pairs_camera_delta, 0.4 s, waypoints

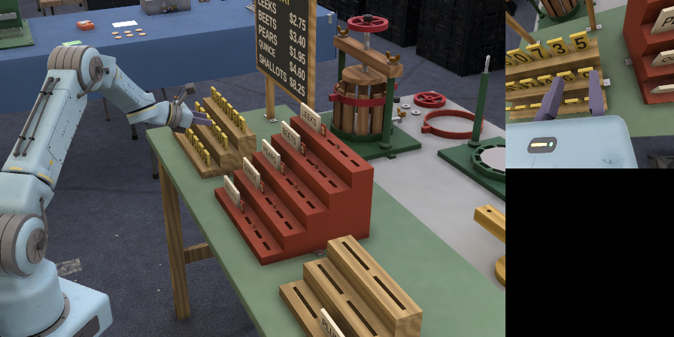R -129 -131 1749, 87 15 47, 36 44 -82, 40. Base. Camera 893, -3 -88 -48

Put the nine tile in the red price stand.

position x=+2 y=+77 z=+42 rotation rx=+0.3 ry=+0.3 rz=-0.5 | base forward=+0 left=+0 turn_left=+0.0
